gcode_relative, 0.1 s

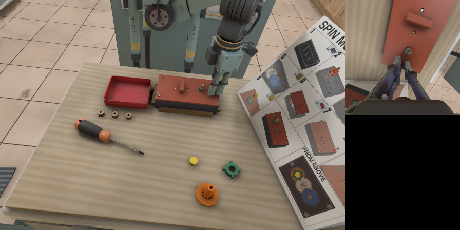R 549 226 80, 0 0 -100, -94 -35 0, 7. Base. Camera 1032 135 516, -63 -3 -78, -14 99 7

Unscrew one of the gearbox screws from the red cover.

G91 G1 X0.4 Y0.3 Z0.0 A0.0 B0.0 C2.5 S22.5
